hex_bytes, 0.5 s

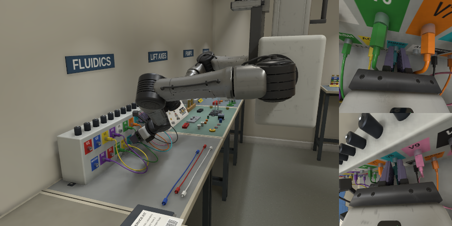R -144 346 1231, -85 52 7, 32 42 85, 13. L -178 424 1152, -77 56 30, 36 0 93, 13. Base. Camera 494, -1 25 97, 100 2 0

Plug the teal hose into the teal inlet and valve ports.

8467FF846800800800FFB7E07E77C2801803804FFD800800800
